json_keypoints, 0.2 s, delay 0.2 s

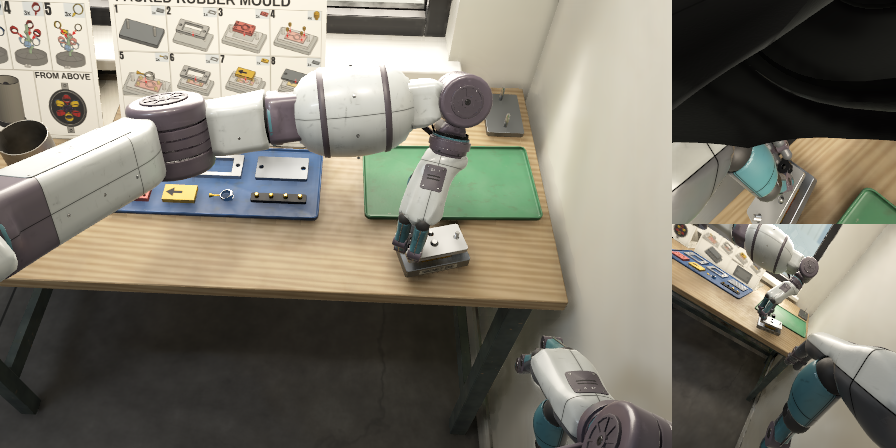R 738 199 176, 0 0 -100, 14 99 0, 119, tips 21 -14 152, 30 130 154, 6 130 155. L 640 560 68, -1 1 -100, 34 94 1, 21, tips 20 -38 153, 34 -79 154, 9 -80 154. Base. Camera 475 -55 916, 3 61 -79, 100 -4 1
{"right": {"points": [738.5, 198.9, 295.8, 728.8, 130.1, 175.8, 747.7, 267.8, 175.9], "thumb": [21.3, -13.6, 151.9], "index": [29.9, 129.6, 153.6], "middle": [5.8, 130.3, 154.5]}, "left": {"points": [641.2, 558.2, 187.7, 647.2, 578.9, 67.8, 633.0, 540.2, 67.5], "thumb": [20.5, -38.0, 152.7], "index": [33.8, -79.5, 154.2], "middle": [8.8, -80.0, 153.8]}, "base": [0.0, 0.0, 0.000]}

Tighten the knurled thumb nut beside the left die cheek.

{"right": {"points": [738.7, 198.5, 295.7, 728.9, 129.8, 175.6, 747.9, 267.5, 175.7], "thumb": [21.2, -13.5, 151.9], "index": [30.0, 129.5, 153.6], "middle": [5.7, 130.2, 154.5]}, "left": {"points": [640.6, 557.8, 187.8, 644.8, 581.9, 68.0, 633.5, 536.3, 67.6], "thumb": [20.4, -34.4, 152.8], "index": [33.7, -81.4, 154.2], "middle": [8.8, -81.6, 153.8]}, "base": [0.2, 0.0, 0.000]}
